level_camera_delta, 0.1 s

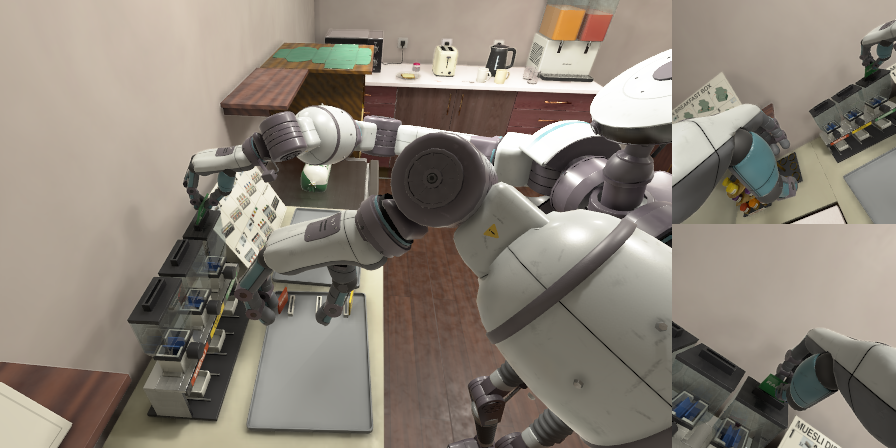R -302 483 744, -40 91 7, -92 -40 1, 0, tips 23 49 153, 35 68 154, 12 67 154. L -47 375 327, -16 99 0, 99 16 -3, 50, tips 21 -23 153, 34 -93 154, 9 -93 154. Base. Camera 867, 0 59 81, 100 -1 0

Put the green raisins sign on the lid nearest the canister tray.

R495500501498501487500t504532485i496485494m495483491 L500500500t500500500
